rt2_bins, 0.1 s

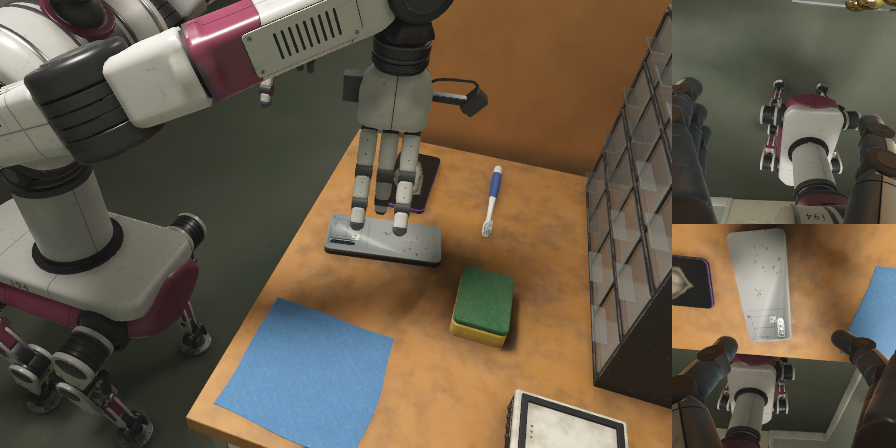R 752 -119 139, 0 0 -100, 18 -98 0, 81, tips 0 -50 145, 23 101 131, 0 49 147, -23 102 129. L 496 156 95, 0 0 -100, 0 -100 0, 126, tips 0 76 145, 23 -74 147, 0 -74 147, -23 -74 147. Camera 848 -621 511, -22 71 -67, 94 33 4

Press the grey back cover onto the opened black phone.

1 128 128 128 128 128 128 91 128 128 128 128 128 128 128 128 128 128 128 128 128 128 128 128 128 128 0 128 128 128 128 128 128 128 128 128 128 128 128
